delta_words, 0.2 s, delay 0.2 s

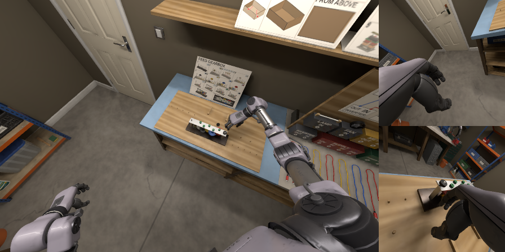R 303 781 409, -1 100 0, -97 0 -25, 54, tips 15 12 124, 24 81 125, 5 82 125, -11 40 66, -27 38 59. L -477 665 -10, 0 100 0, 49 0 -87, 44, tips 15 -18 124, 23 -76 126, 5 -76 125, -13 -76 122, -34 -77 109. Base. Head -29 62. Camera 871, 0 88 47, 100 0 0

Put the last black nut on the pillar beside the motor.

R near 1 tipaway 0t500500500i500500500m500500500r500500500l500500499 L near 1 tipaway 0 open 1t500501500i500500500r500500500l500500500 B542496560 E500499
